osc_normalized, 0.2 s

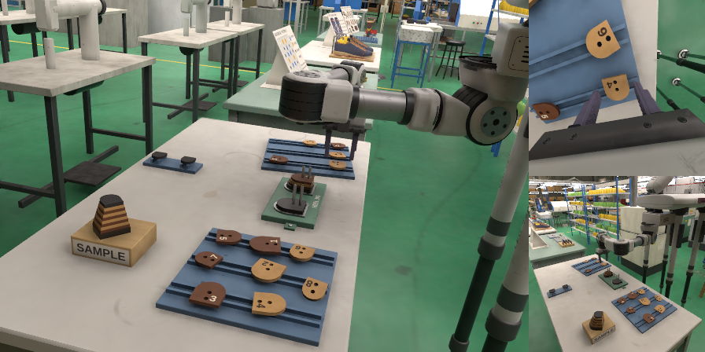R 546 -223 54, -1 -1 -100, -99 -17 1, 59. Base. Camera 345 1025 494, 29 -87 -39, -93 -35 8

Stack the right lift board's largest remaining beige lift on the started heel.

[0.006, -0.001, -0.075, 0.000, 0.000, 0.000, -0.07, 0.000, 0.000, 0.000]
